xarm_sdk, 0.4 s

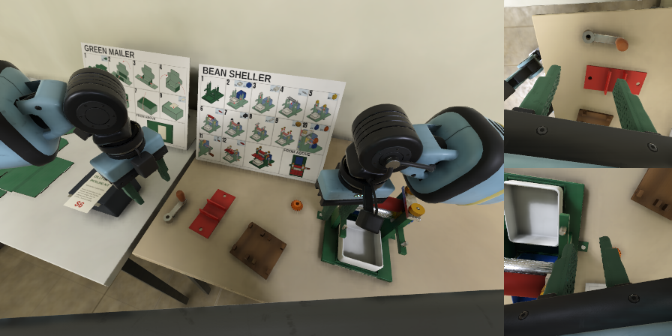R 370 -188 948, 0 0 -100, 0 100 0, 28. L 440 200 972, 0 1 -100, 81 -59 -1, 61. Base. Head -3 50. Camera 172 -4 1347, 64 -3 -77, -5 -100 0
right.set_servo_cartesian([369.8, -188.0, 947.6, 179.7, -0.2, -179.8])
right.set_gripper_position(213)
left.set_servo_cartesian([439.7, 200.1, 971.8, -179.6, -0.3, 53.7])
left.set_gripper_position(474)
base.move(0.0, 0.0, 0.0)
head.move(-2.8, 50.4)

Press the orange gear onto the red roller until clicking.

right.set_servo_cartesian([369.8, -188.1, 947.6, 179.7, -0.1, -179.8])
left.set_servo_cartesian([439.8, 199.9, 971.8, -179.6, -0.3, 53.7])
base.move(0.9, -0.8, 8.9)
